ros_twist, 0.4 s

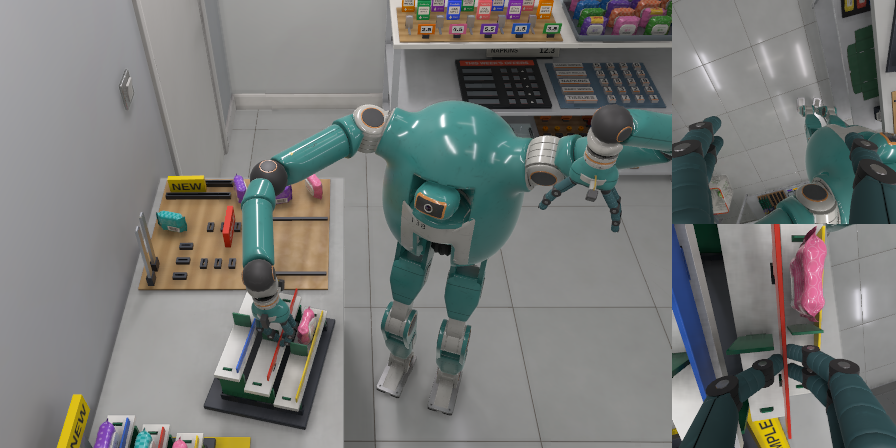R 581 -257 161, -2 13 -99, -15 98 13, 0, tips 0 -7 144, 12 8 145, -12 8 146. L 279 323 522, 0 0 -100, 0 -100 0, 126, tips 0 75 145, 12 -74 147, -12 -74 147. Base. Camera 1383 233 1543, -63 -27 -73, -37 93 -1

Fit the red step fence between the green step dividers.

right_twist: {linear: {x: 0.005, y: -0.003, z: -0.006}, angular: {x: 0.03, y: -0.01, z: -0.02}}
right_gripper: {position: 0.000}
right_thumb: {thumb_x: 0.000, thumb_y: 0.000, thumb_z: 0.000}
right_index: {index_x: 0.000, index_y: 0.000, index_z: 0.000}
right_middle: {middle_x: 0.000, middle_y: 0.000, middle_z: 0.000}
left_twist: {linear: {x: 0.000, y: 0.000, z: 0.000}, angular: {x: 0.00, y: 0.00, z: 0.00}}
left_gripper: {position: 0.126}
left_thumb: {thumb_x: 0.000, thumb_y: 0.000, thumb_z: 0.000}
left_index: {index_x: 0.000, index_y: 0.000, index_z: 0.000}
left_middle: {middle_x: 0.000, middle_y: 0.000, middle_z: 0.000}
cmd_vel: {linear: {x: 0.000, y: 0.000}, angular: {z: 0.000}}
